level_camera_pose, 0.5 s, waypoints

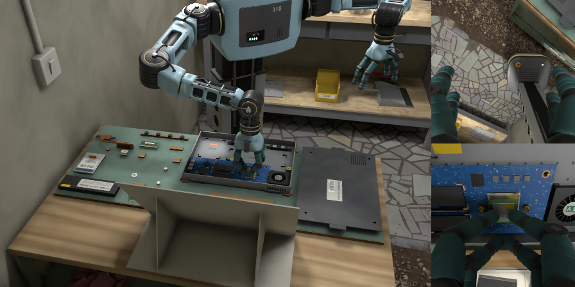R 74 865 1004, -3 99 -14, 97 0 -23, 9, tips 19 -12 131, 19 13 132, -19 7 130, -19 -5 130. L 509 706 1264, 0 100 0, -93 0 -36, 112, tips 19 66 131, 19 -66 131, -19 -66 131, -19 66 131. Base. Camera 925, -2 60 80, 100 3 0
R518716501497599486597500477009t500500500i500500500m500500500r500500500 L627676566500600500407500464112t500500500i500500500m500500500r500500500 B500500500

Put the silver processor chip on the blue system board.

R519718501497599486598500479000t500506498i500490496m500493497r500507497
